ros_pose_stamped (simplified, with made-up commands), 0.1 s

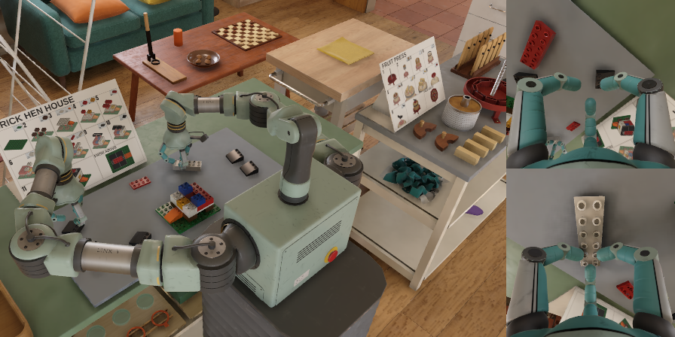R 615 -103 871, 0 0 -100, -27 96 0, 23, tips 0 -20 132, 16 9 132, -17 9 133. L 532 317 950, 0 0 -100, 43 90 0, 32, tips 0 24 132, 21 -12 132, -20 -12 132. Base. Camera -456 632 1965, 53 -54 -65, -68 -73 6
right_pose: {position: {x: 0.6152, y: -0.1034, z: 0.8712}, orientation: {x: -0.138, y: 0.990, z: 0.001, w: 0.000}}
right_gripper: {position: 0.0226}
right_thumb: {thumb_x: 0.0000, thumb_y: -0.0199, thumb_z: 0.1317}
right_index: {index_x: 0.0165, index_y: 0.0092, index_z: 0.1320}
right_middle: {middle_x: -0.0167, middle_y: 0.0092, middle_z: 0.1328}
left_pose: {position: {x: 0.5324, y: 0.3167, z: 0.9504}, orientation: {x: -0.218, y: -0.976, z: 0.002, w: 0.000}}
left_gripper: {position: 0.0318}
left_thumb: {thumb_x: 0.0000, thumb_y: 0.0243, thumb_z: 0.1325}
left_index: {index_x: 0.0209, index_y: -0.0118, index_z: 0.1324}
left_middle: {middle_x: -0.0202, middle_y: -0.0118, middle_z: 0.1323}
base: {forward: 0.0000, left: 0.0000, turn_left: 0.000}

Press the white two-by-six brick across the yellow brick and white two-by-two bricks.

right_pose: {position: {x: 0.6151, y: -0.1036, z: 0.8754}, orientation: {x: -0.138, y: 0.990, z: 0.001, w: 0.001}}
right_gripper: {position: 0.0079}
right_thumb: {thumb_x: 0.0000, thumb_y: -0.0139, thumb_z: 0.1280}
right_index: {index_x: 0.0075, index_y: 0.0041, index_z: 0.1262}
right_middle: {middle_x: -0.0066, middle_y: 0.0042, middle_z: 0.1250}
left_pose: {position: {x: 0.5325, y: 0.3166, z: 0.9503}, orientation: {x: -0.218, y: -0.976, z: 0.002, w: 0.000}}
left_gripper: {position: 0.0319}
left_thumb: {thumb_x: 0.0000, thumb_y: 0.0242, thumb_z: 0.1325}
left_index: {index_x: 0.0203, index_y: -0.0121, index_z: 0.1326}
left_middle: {middle_x: -0.0203, middle_y: -0.0117, middle_z: 0.1322}
base: {forward: 0.0000, left: -0.0001, turn_left: 0.000}
